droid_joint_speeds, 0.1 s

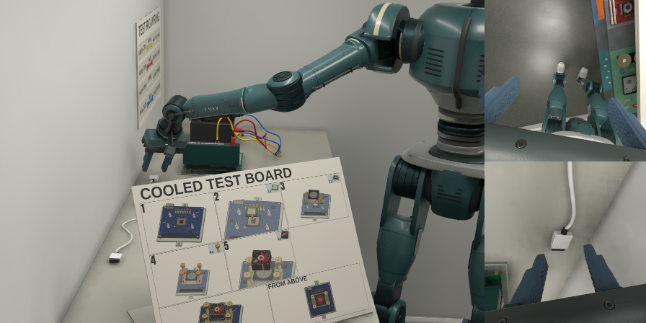R joints 65 25 101 52 94 52 51, 335 -753 40, -13 -44 -89, 82 -55 16, 47. L joints 127 45 -103 120 -61 89 -108, 350 154 353, 0 0 -100, 0 -100 0, 110. Torso joints 495. Base. Camera 1779 314 678, -83 -45 -33, -49 87 3

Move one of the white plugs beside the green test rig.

[-0.15, 0.05, 0.05, -0.21, 0.00, -0.09, 0.13, 0.57, 0.00, 0.00, 0.00, 0.00, 0.00, 0.00, 0.00, 0.00, 0.000, 0.000, 0.000, 0.00]
